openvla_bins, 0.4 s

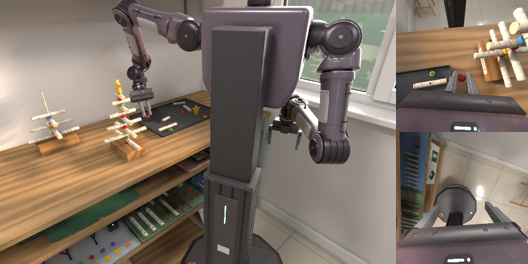R 392 56 1147, 1 89 46, 90 19 -39, 110. L -251 -90 1223, 29 96 -6, -87 24 -42, 19. Base. Camera 611, -1 -88 -47

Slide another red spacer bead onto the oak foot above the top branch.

128 128 128 128 128 128 255 63 94 101 129 180 154 0 128 128 128
